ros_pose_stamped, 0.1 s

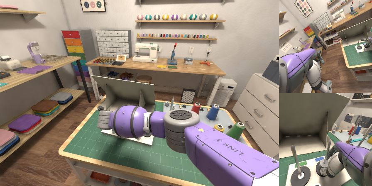R 640 -11 49, 36 15 -92, 39 -92 0, 13, tips 14 27 124, 15 66 125, 6 45 63, -10 43 56. L 402 418 441, 0 0 -100, -100 0 0, 40, tips 15 -9 116, 15 -84 116, 7 -43 74, -10 -40 66. Base. Camera 173 -17 560, 83 -16 -54, -19 -98 0
right_pose: {position: {x: 0.6400, y: -0.0107, z: 0.0491}, orientation: {x: -0.960, y: -0.196, z: -0.195, w: 0.038}}
right_gripper: {position: 0.0134}
right_thumb: {thumb_x: 0.0142, thumb_y: 0.0272, thumb_z: 0.1241}
right_index: {index_x: 0.0149, index_y: 0.0664, index_z: 0.1248}
right_middle: {middle_x: 0.0064, middle_y: 0.0448, middle_z: 0.0627}
right_ring: {ring_x: -0.0103, ring_y: 0.0428, ring_z: 0.0558}
left_pose: {position: {x: 0.4019, y: 0.4180, z: 0.4410}, orientation: {x: 0.708, y: -0.707, z: 0.001, w: 0.001}}
left_gripper: {position: 0.0396}
left_thumb: {thumb_x: 0.0149, thumb_y: -0.0094, thumb_z: 0.1156}
left_index: {index_x: 0.0150, index_y: -0.0845, index_z: 0.1162}
left_middle: {middle_x: 0.0066, middle_y: -0.0434, middle_z: 0.0742}
left_ring: {ring_x: -0.0103, ring_y: -0.0400, ring_z: 0.0659}
base: {forward: 0.0000, left: 0.0000, turn_left: 0.000}

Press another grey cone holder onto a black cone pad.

right_pose: {position: {x: 0.6399, y: -0.0117, z: 0.0492}, orientation: {x: -0.960, y: -0.197, z: -0.196, w: 0.037}}
right_gripper: {position: 0.0154}
right_thumb: {thumb_x: 0.0140, thumb_y: 0.0254, thumb_z: 0.1242}
right_index: {index_x: 0.0148, index_y: 0.0681, index_z: 0.1248}
right_ring: {ring_x: -0.0103, ring_y: 0.0428, ring_z: 0.0557}
left_pose: {position: {x: 0.4013, y: 0.4178, z: 0.4413}, orientation: {x: 0.708, y: -0.707, z: 0.001, w: 0.001}}
left_gripper: {position: 0.0393}
left_thumb: {thumb_x: 0.0152, thumb_y: -0.0092, thumb_z: 0.1150}
left_index: {index_x: 0.0150, index_y: -0.0846, index_z: 0.1163}
left_middle: {middle_x: 0.0066, middle_y: -0.0434, middle_z: 0.0743}
left_ring: {ring_x: -0.0103, ring_y: -0.0399, ring_z: 0.0654}
base: {forward: 0.0000, left: -0.0002, turn_left: 0.000}
